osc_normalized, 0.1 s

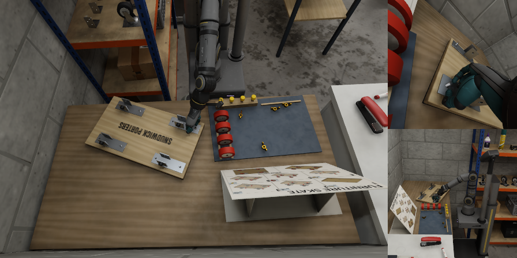R 413 -75 27, 0 -1 -100, 79 -61 0, 10, tips 14 23 90, 14 55 91, 5 36 62. Base. Camera 842 -33 890, -44 -4 -90, 1 100 -5

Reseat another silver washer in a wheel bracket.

[0.000, 0.000, 0.000, 0.000, 0.000, 0.000, 0.89, 0.000, 0.000, 0.000, 0.007, -0.016, 0.001, 0.000, 0.000, 0.000, 0.000, 0.000, 0.000]
